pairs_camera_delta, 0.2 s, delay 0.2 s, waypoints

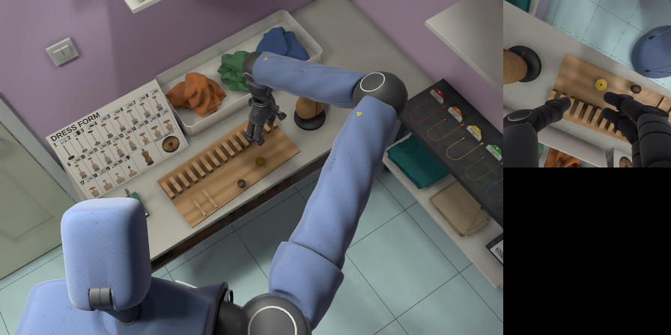R 44 -131 1740, 6 45 89, -55 76 -34, 55, tips 0 -39 176, 15 38 177, -15 38 178. Base. Camera 1668, -5 -45 -89

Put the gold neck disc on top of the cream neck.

position x=-5 y=+45 z=+37 rotation rx=-0.2 ry=+0.6 rz=+2.3 grip=-1 thumb thumb_x=+0 thumb_y=+0 thumb_z=+0 index index_x=+0 index_y=+0 index_z=+0 middle middle_x=+0 middle_y=+0 middle_z=+0 | base forward=+0 left=+0 turn_left=+0.0
